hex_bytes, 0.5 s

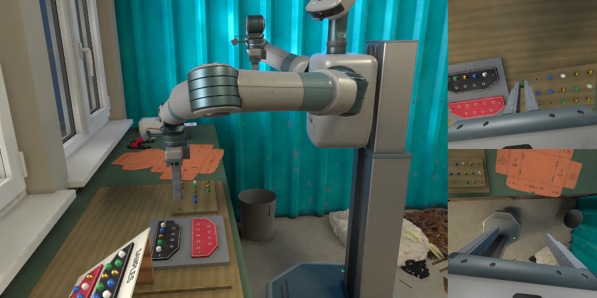R 127 201 1497, 0 100 0, 10 0 99, 128. L -156 462 1021, 0 100 0, -7 0 100, 11. Base. Camera 537, -1 29 96, 100 3 0

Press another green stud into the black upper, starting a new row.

7FE7F77FD8008008000008451E5802800800800FFD800800800
